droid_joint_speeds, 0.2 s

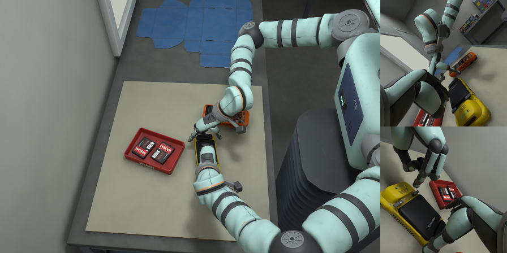R joints 71 35 -68 110 67 -102 109, 487 -15 59, 1 0 -100, 99 16 1, 61, tips 13 -10 103, 13 90 104, 5 37 62. L joints 91 64 -104 104 -7 23 73, 474 76 85, 7 -39 -92, -14 91 -39, 0, tips 18 -37 68, 15 -40 104, 5 -37 62. Torso joints 242. Base. Camera 465 593 981, 7 -58 -81, -100 -7 -3

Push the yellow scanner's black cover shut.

[0.00, 0.01, 0.00, 0.01, 0.00, 0.01, 0.00, 0.24, 0.000, 0.000, 0.000, 0.000, 0.000, 0.000, 0.000, 0.000, 0.000, -0.02, -0.19, 0.02, -0.09, 0.04, -0.11, 0.05, 1.00, 0.000, 0.000, 0.000, 0.000, 0.000, 0.000, 0.000, 0.000, 0.000, 0.000, 0.000, 0.000, 0.00]
